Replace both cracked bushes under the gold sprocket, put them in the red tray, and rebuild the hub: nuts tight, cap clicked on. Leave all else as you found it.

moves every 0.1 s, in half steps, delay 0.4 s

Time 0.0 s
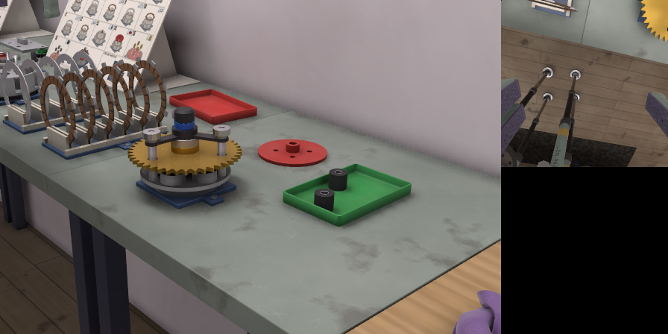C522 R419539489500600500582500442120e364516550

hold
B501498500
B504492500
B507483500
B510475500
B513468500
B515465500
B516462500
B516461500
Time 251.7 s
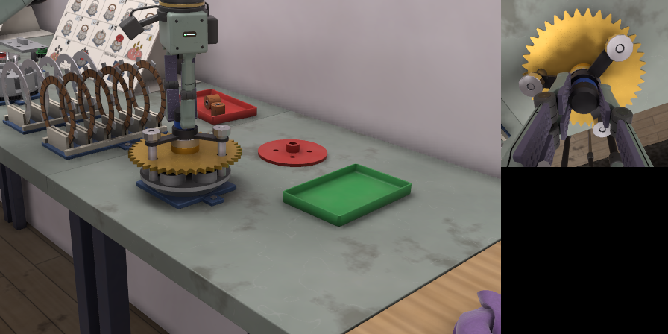C522 R476573485500600500531500405028e410529544

hold
hold
R500498500500500500511
hold
hold
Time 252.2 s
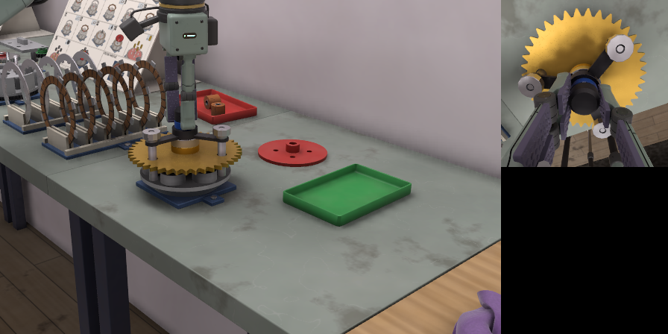C522 R476574485500600500531500405028e410529544

hold
hold
hold
R500484500
R500456500
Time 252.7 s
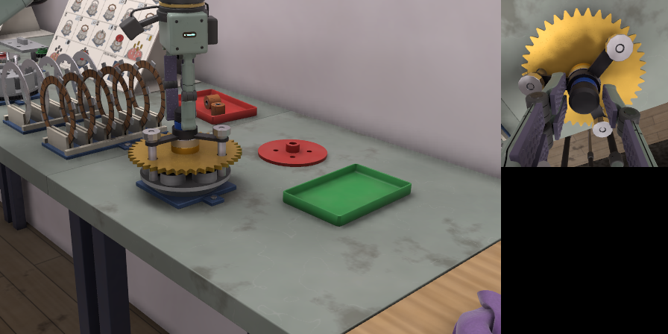C522 R476574485500600500531500405039e410529544

R500450500500500500474
R500472500
hold
hold
hold
hold
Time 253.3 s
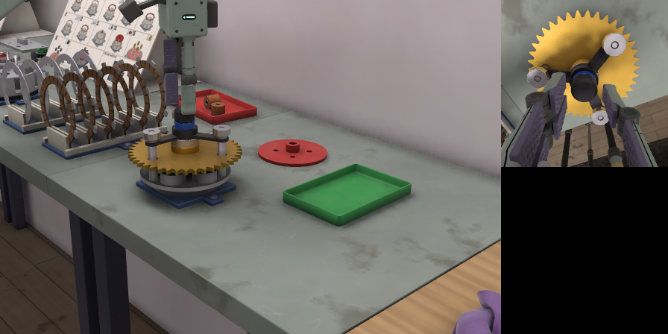C522 R476567485500600500531500405038e410526543

R500508500
R500520500
R500528500
R499530502
R500532500
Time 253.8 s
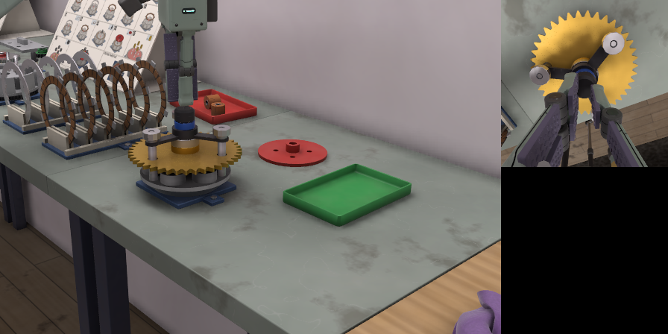C522 R476566485500600500531500405013e410526543

hold
hold
hold
R500506500
R500474500499500502540
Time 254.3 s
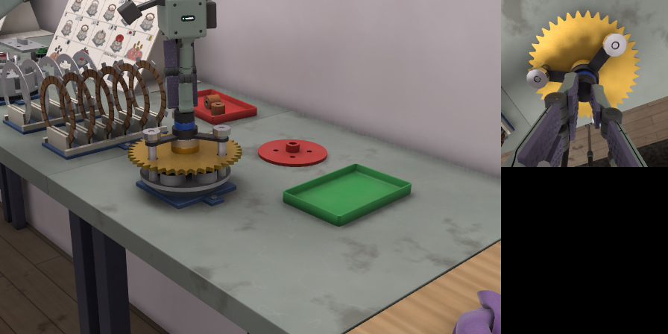C522 R476568485501600500532500405013e410527544

R492426497500500500540
R482386491500500500540
R479390489500500500540
R480420490500500500540e490458482
R487456494500500500540e491472487
R494486498499500502540
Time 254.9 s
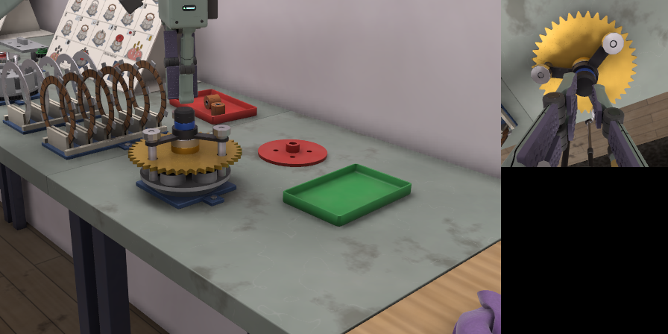C522 R476565485500600500532500405016e410524542

R500500500499500502537
R500502500
hold
hold
hold
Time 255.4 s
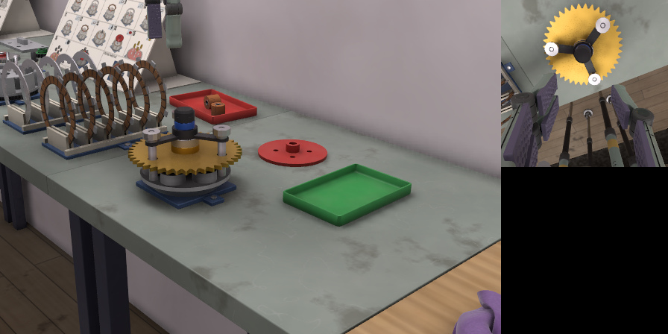C522 R471543483501600500532500405057e408515538

hold
hold
hold
hold
hold
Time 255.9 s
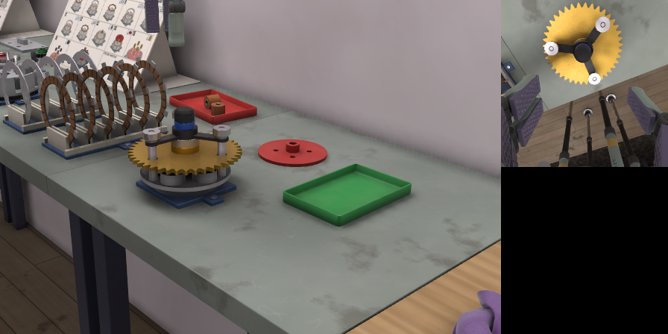C522 R471544483500600500532500405090e408515538

hold
hold
hold
hold
hold
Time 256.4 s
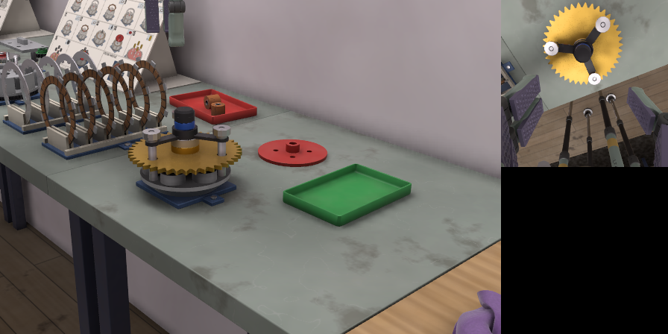C522 R471544483500600500532500405090e408515538

hold
hold
hold
hold
hold
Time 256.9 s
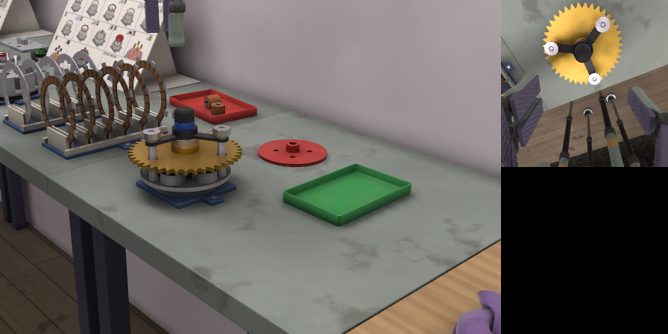C522 R471544483500600500532500405090e408515538

done
